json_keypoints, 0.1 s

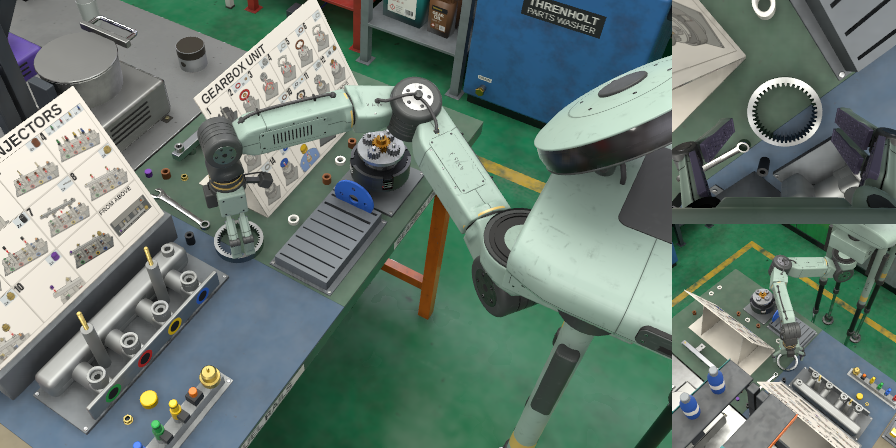R 769 81 42, 0 0 -100, -75 66 0, 116. Base. Camera 114 749 1143, 34 -55 -77, -86 -52 -1
{"arm": {"points": [769.4, 81.3, 161.9, 820.6, 36.3, 42.0, 718.2, 125.5, 41.7]}, "base": [0.0, 0.0, 0.000]}

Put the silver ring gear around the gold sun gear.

{"arm": {"points": [769.2, 80.2, 145.3, 820.3, 35.3, 25.4, 718.0, 124.5, 25.3]}}
